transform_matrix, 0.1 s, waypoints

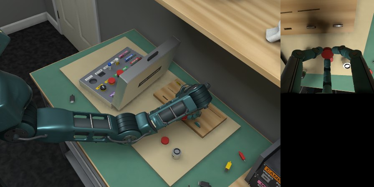R 642 -102 979, 5 10 -99, -45 -88 -12, 28, tips 0 -21 152, 19 11 152, -20 12 152. Base. Camera 92 -593 1900, 38 55 -75, 83 -55 1
matrix: 0.891 -0.451 0.050 0.642 -0.454 -0.885 0.104 -0.102 -0.003 -0.116 -0.993 0.979; gripper: 0.028; thumb: 0.000 -0.021 0.152; index: 0.019 0.011 0.152; middle: -0.020 0.012 0.152
base: 0.000 0.000 0.000

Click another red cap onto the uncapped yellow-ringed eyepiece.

matrix: 0.891 -0.444 0.093 0.627 -0.454 -0.870 0.194 -0.044 -0.005 -0.215 -0.977 1.049; gripper: 0.013; thumb: 0.000 -0.011 0.148; index: 0.006 0.004 0.146; middle: -0.006 0.004 0.146
